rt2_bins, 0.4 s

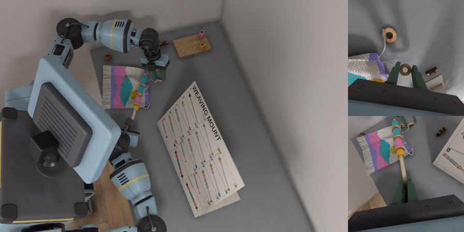R 385 207 45, 28 65 -71, 92 -39 0, 10. L 545 429 44, 16 -28 -95, 83 -48 28, 30. Base. Camera 407 -418 1440, 11 42 -90, 98 -18 3

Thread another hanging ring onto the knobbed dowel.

0 141 110 132 128 128 128 255 128 126 132 71 133 111 255 128 128 128
